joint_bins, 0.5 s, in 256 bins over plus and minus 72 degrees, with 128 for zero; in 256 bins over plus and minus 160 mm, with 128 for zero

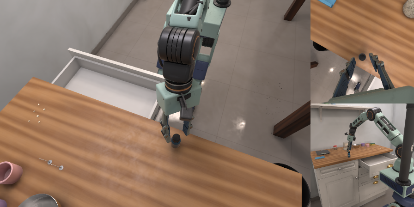R joints -23 41 -19 73 22 53 133, 681 150 1001, 25 13 -96, 70 -71 8, 52. Torso joints 345. Camera 876 181 1514, -45 -22 -87, -38 92 -4

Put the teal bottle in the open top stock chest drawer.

139 116 144 164 158 81 117 90 128
